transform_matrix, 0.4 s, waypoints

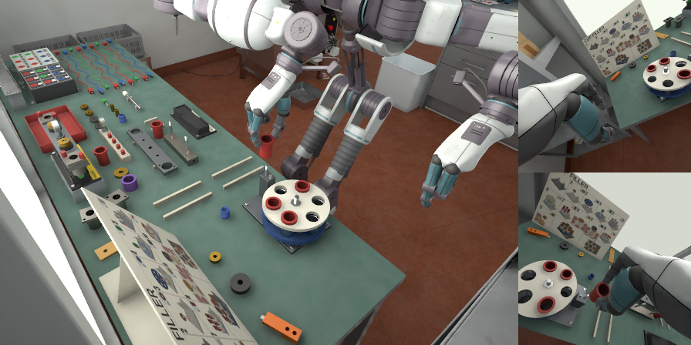R 560 227 207, -1 -1 -100, 100 -6 -1, 19, tips 21 30 153, 23 84 155, 9 55 78. L 416 598 226, 0 1 -100, -100 -9 0, 28, tips 21 -24 153, 22 -92 155, 9 -54 92. Base. Camera 1019 753 710, -48 -57 -67, -78 62 3
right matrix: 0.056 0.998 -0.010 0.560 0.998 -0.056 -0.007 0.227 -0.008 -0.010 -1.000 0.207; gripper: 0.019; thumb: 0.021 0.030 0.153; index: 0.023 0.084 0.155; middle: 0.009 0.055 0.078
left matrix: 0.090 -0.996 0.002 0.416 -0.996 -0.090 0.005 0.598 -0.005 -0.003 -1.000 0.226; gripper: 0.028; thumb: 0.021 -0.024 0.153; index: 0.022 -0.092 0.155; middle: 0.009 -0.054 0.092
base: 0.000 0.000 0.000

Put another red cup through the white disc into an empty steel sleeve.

right matrix: 0.002 1.000 -0.006 0.563 1.000 -0.002 0.002 0.296 0.002 -0.006 -1.000 0.174; gripper: 0.004; thumb: 0.023 0.046 0.150; index: 0.025 0.068 0.151
left matrix: 0.090 -0.996 0.004 0.416 -0.996 -0.090 0.004 0.598 -0.003 -0.004 -1.000 0.226; thumb: 0.022 -0.024 0.153; index: 0.022 -0.091 0.155; middle: 0.009 -0.055 0.092
